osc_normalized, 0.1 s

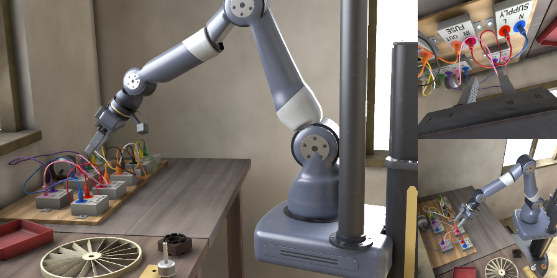R 634 138 160, 60 21 -77, -33 95 0, 42. Base. Camera -314 1203 458, 48 -86 -20, -88 -48 -4

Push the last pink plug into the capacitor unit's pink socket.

[-0.047, -0.134, 0.027, 0.002, -0.002, 0.012, 0.08, 0.000, 0.000, 0.000]
